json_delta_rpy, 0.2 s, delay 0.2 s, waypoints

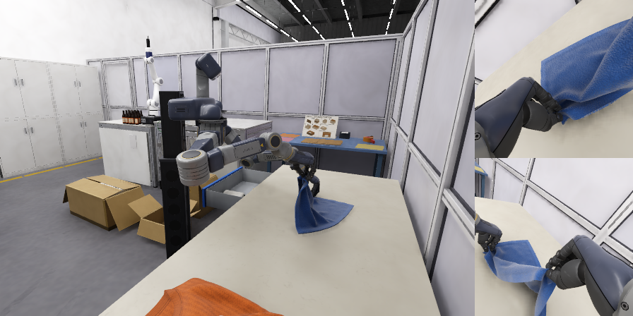R 463 -278 1022, 28 27 -92, 95 7 31, 0, tips 14 39 124, 22 51 126, 2 48 125, -12 47 122, -28 49 109. L 580 -33 824, -1 -4 -100, -92 39 -1, 2, tips 15 -35 125, 21 -51 126, 4 -52 125, -13 -47 121, -27 -49 109. Base. Camera 145 -1245 1346, 4 97 -25, 100 -4 1

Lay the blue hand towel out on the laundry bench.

{"right": {"position": {"x": -0.6, "y": 0.1, "z": 0.5}, "thumb": {"thumb_x": 6.0, "thumb_y": 36.4, "thumb_z": -19.7}, "index": {"index_x": -3.6, "index_y": -24.0, "index_z": -12.3}, "middle": {"middle_x": 2.8, "middle_y": -9.5, "middle_z": -5.2}, "ring": {"ring_x": 0.0, "ring_y": 0.6, "ring_z": 0.0}, "little": {"little_x": 0.1, "little_y": 0.0, "little_z": 0.0}}, "left": {"position": {"x": -6.4, "y": 12.2, "z": 41.3}, "rotation": {"roll": -0.3, "pitch": -0.4, "yaw": 0.6}, "grip": 0.00, "thumb": {"thumb_x": 5.4, "thumb_y": -40.9, "thumb_z": -21.4}, "index": {"index_x": -2.2, "index_y": 23.6, "index_z": -10.8}, "middle": {"middle_x": 1.0, "middle_y": 10.1, "middle_z": -5.0}, "ring": {"ring_x": 0.0, "ring_y": -0.4, "ring_z": 0.0}, "little": {"little_x": 0.0, "little_y": -0.7, "little_z": 0.0}}, "base": {"forward": -0.6, "left": 0.2, "turn_left": 0.0}}
